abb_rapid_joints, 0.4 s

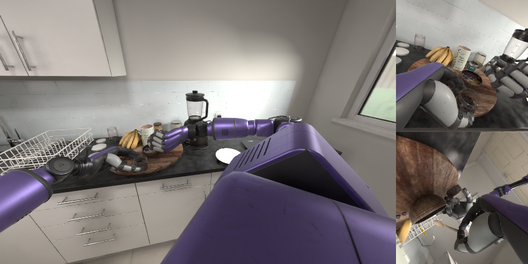R joints -45 87 39 110 -2 33 -29, 769 -533 199, 95 29 14, -22 91 -35, 0, tips 30 71 195, 32 93 198, 12 79 110, -17 75 98, -39 74 89. L joints 83 -5 -85 57 115 -32 25, 761 -418 71, -48 -68 -56, -82 58 0, 74, tips 26 -30 218, 41 -132 220, 11 -129 219, -17 -75 98, -39 -74 89. Torso joints 409. Camera 109 -77 569, 50 -76 -41, -83 -55 1
T_ROB_R: MoveAbsJ [-44.6,87.0,39.1,109.8,-2.2,33.0,-29.1], vmax, fine, tool0;
T_ROB_R: g_MoveTo 0.0;
T_ROB_R: Set_thumb [29.9,70.6,194.9];
T_ROB_R: Set_index [32.0,93.3,198.2];
T_ROB_R: Set_middle [11.6,79.1,109.9];
T_ROB_R: Set_ring [-17.2,74.9,97.9];
T_ROB_R: Set_little [-38.6,73.7,89.2];
T_ROB_L: MoveAbsJ [83.0,-5.3,-85.3,56.6,115.0,-32.4,24.7], vmax, fine, tool0;
T_ROB_L: g_MoveTo 74.5;
T_ROB_L: Set_thumb [26.0,-29.7,217.7];
T_ROB_L: Set_index [41.4,-131.5,219.7];
T_ROB_L: Set_middle [11.3,-129.3,219.4];
T_ROB_L: Set_ring [-17.5,-75.1,97.7];
T_ROB_L: Set_little [-38.9,-73.7,89.0];
Set_torso [409.0];

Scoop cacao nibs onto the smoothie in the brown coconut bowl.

T_ROB_R: MoveAbsJ [-41.9,93.6,38.0,103.8,-8.0,50.2,-21.8], vmax, fine, tool0;
T_ROB_R: Set_thumb [33.1,85.7,187.1];
T_ROB_R: Set_index [34.5,79.9,190.8];
T_ROB_R: Set_middle [11.6,79.2,110.0];
T_ROB_R: Set_ring [-17.4,75.4,97.3];
T_ROB_R: Set_little [-37.8,73.6,89.3];
T_ROB_L: MoveAbsJ [83.0,-5.3,-85.3,56.6,114.9,-32.3,24.6], vmax, fine, tool0;
T_ROB_L: g_MoveTo 59.3;
T_ROB_L: Set_thumb [25.5,-45.6,215.7];
T_ROB_L: Set_index [40.2,-122.6,218.5];
T_ROB_L: Set_middle [11.2,-122.1,217.2];
T_ROB_L: Set_ring [-18.1,-75.1,97.6];
T_ROB_L: Set_little [-38.2,-73.6,89.1];
